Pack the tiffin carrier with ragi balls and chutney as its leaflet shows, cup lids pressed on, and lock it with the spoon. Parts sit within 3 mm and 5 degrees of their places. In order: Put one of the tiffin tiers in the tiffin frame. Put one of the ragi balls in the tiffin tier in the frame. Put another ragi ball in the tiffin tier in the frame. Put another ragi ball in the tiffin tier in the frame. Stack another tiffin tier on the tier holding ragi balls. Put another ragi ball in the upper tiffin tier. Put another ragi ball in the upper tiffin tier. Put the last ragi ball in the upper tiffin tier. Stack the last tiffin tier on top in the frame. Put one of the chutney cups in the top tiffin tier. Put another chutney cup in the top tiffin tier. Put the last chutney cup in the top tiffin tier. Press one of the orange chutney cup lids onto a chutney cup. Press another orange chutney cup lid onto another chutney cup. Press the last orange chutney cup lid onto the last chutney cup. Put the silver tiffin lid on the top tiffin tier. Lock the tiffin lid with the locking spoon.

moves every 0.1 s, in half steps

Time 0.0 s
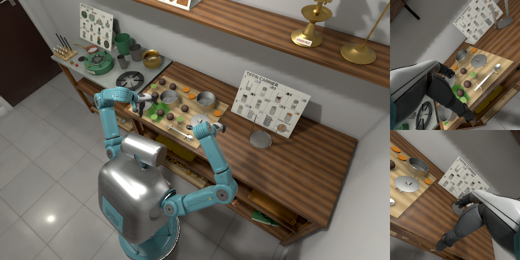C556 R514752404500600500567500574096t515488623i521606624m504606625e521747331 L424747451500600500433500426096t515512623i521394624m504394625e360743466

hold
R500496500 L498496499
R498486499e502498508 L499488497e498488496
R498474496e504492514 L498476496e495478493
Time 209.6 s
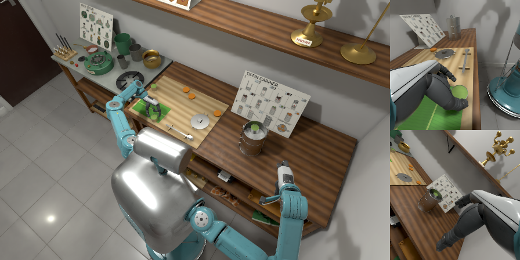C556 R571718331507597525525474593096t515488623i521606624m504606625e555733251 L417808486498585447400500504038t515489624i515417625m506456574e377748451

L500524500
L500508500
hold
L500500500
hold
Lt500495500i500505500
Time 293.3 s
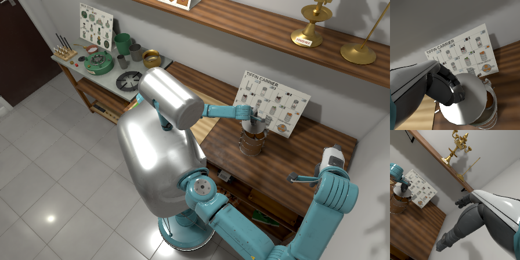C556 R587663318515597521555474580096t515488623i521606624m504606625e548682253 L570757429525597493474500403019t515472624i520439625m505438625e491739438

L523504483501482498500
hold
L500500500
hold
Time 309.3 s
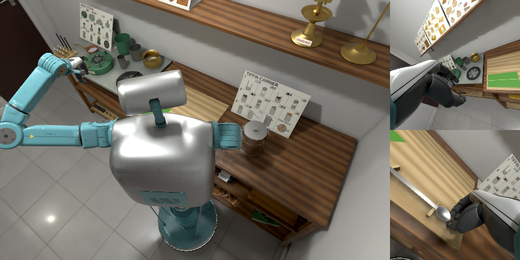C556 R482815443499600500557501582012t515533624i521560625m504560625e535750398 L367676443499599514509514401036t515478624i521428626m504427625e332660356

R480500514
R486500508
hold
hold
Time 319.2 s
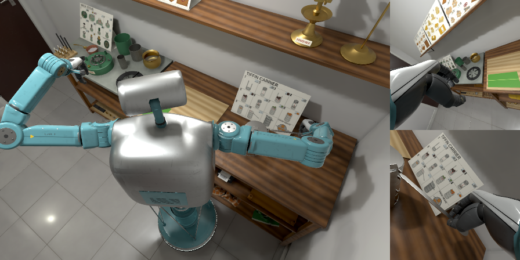C556 R634770416498600504515497599005t516537624i521558626m504557625e596685344 L367676443499599514509514401036t515478624i521428626m504427625e332660356

hold
hold
R500500500497500501500
R498500499496500502500
R497500501495500501500
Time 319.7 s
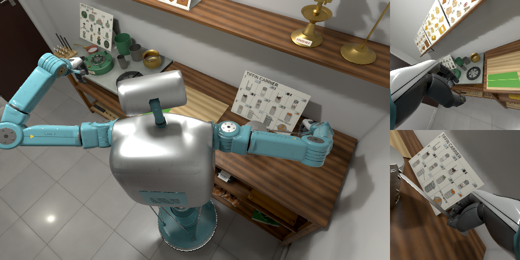C556 R634770416497600502515498599005t516537624i521558626m504557625e596685344 L367676443499599514509514401036t515478624i521428626m504427625e332660356

R499500502495500501500
R499500502495498501500
R498500499494500503500
R498500499495500501500
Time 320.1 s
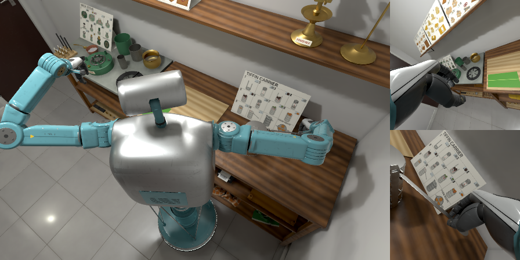C556 R633770416496600498515503599005t516537624i521558626m504557625e596685346 L367676443499599514509514401036t515478624i521428626m504427625e332660356

R500500500495500501500
R499500502495498501500
R499500502495500501500
R497502501495500501500
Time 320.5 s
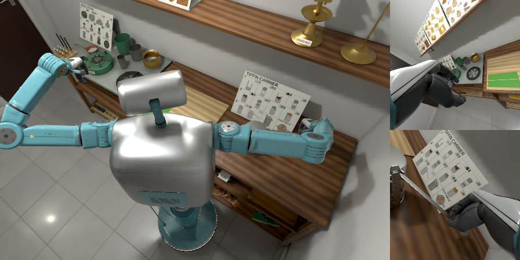C556 R633770416495600495514506599005t516537624i521558626m504557625e596684347 L367676443499599514509514401036t515478624i521428626m504427625e332660356

R498502499492500502500
hold
R499500502495500501500
R497500501495498501500
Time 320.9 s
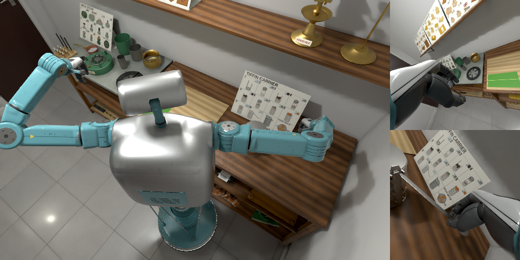C556 R633771416494599490514511598005t516537624i521558626m504557625e597684349 L367676443499599514509514401036t515478624i521428626m504427625e332660356

R497500501495498501500
R499500502495500501500
R497500501495500501500
R496500500495500501500
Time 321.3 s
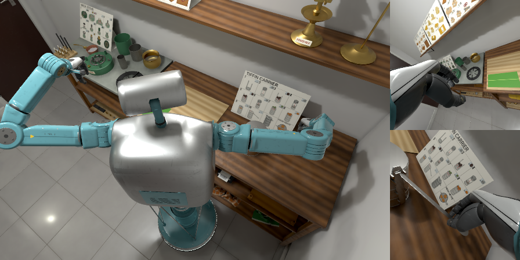C556 R632771416493599486513515598005t516537624i521558626m504557625e597684350 L367676443499599514509514401036t515478624i521428626m504427625e332660356

R493500500
R490500501497500501500
R490500501
R492500502
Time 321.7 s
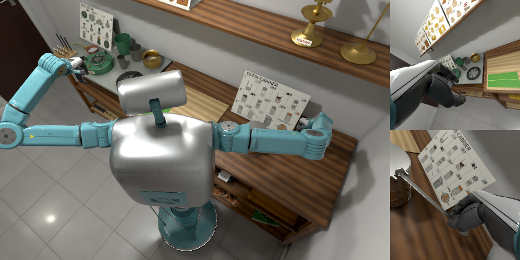C556 R630771416492598483513518598005t516537624i521558626m504557625e597684350 L367676443499599514509514401036t515478624i521428626m504427625e332660356

hold
hold
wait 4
R497500501497500501500
R493500500493500500500
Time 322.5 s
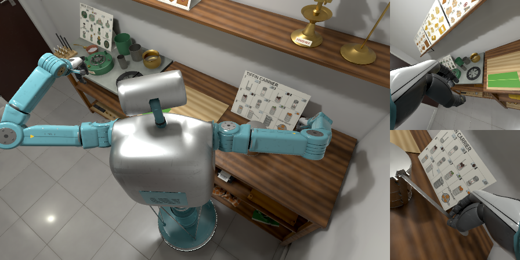C556 R630771416492598483513518597005t516537624i521558626m504557625e597684350 L367676443499599514509514401036t515478624i521428626m504427625e332660356

R489500503490500501500
R488498505492500502500
R475498507495498501500
R461500508
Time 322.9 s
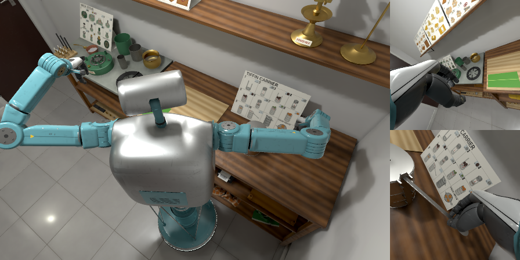C556 R627771417491597477513524596005t516537624i521558626m504557625e597684351 L367676443499599514509514401036t515478624i521428626m504427625e332660356

R454500508
R451498509
R451500509
R451500509
